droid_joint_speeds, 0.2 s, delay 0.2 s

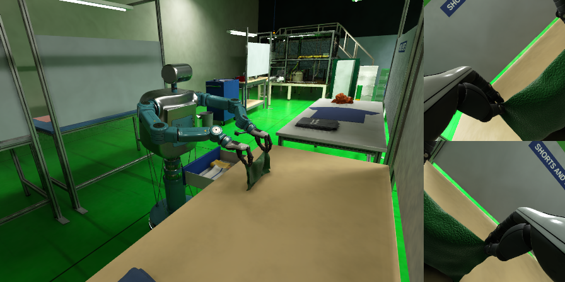R joints 86 30 -82 76 25 -48 65, 741 -159 945, 43 3 -90, 90 6 43, 0, tips 15 37 125, 22 49 125, 7 52 126. L joints 94 13 -96 66 27 -50 78, 742 48 946, 43 -3 -90, -90 6 -43, 0, tips 15 -35 124, 21 -48 125, 4 -45 124. Torso joints 254. Base. Camera 1232 -1056 1435, -59 74 -34, 79 61 -3

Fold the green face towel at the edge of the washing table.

[-0.26, 0.15, 0.05, 0.33, -0.46, -0.08, 0.30, 1.00, 0.000, 0.000, 0.000, 0.000, 0.000, 0.000, 0.000, 0.000, 0.000, -0.19, 0.14, -0.02, 0.37, -0.47, -0.19, 0.34, 1.00, 0.000, 0.000, 0.000, 0.000, 0.000, 0.000, 0.000, 0.000, 0.000, 0.001, 0.000, 0.000, 0.00]
